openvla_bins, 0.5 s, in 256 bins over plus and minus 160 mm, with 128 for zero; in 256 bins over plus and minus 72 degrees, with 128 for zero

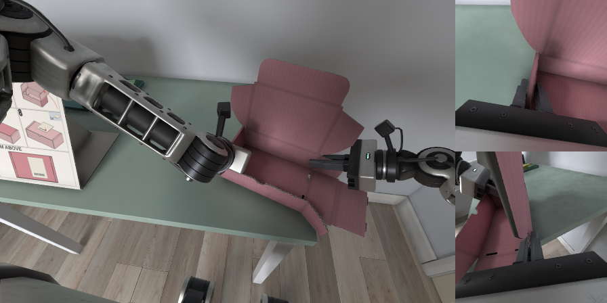R 215 24 497, -80 -3 60, 44 -69 57, 2. L 15 -7 517, 25 -8 96, 90 39 -20, 18. Base. Head 12 50. Camera 432, 0 -64 -77

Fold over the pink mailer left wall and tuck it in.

128 128 128 128 128 128 0 130 126 131 110 128 126 64 128 128 128 128 128
